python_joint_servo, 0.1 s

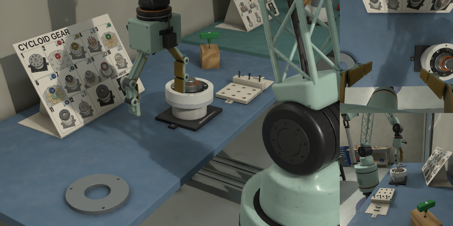R joints 86 15 135 -3 29 -6, 52 -489 128, -3 -1 -100, -98 -22 3, 168. Torso joints 31. Base. Camera 691 471 653, -52 -73 -44, -81 58 -2
arm.servo_j([1.506, 0.270, 2.359, -0.059, 0.504, -0.102])
arm.gripper.move(0.168)
torso.move(0.031)
base.move(0.000, 0.000, 0.000)

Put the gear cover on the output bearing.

arm.servo_j([1.406, 0.273, 2.409, 0.002, 0.458, -0.058])
